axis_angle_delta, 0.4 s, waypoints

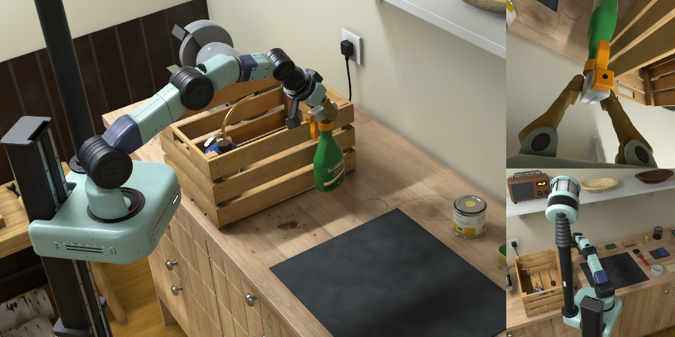R 406 411 265, 28 52 -80, -88 47 0, 23. Camera 782 -1203 1254, -27 78 -56, 96 26 -11

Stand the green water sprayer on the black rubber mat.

position: 1.1 -1.8 0.1; rotation: 0.10 -0.10 -0.99 3.0; gripper: 0.0
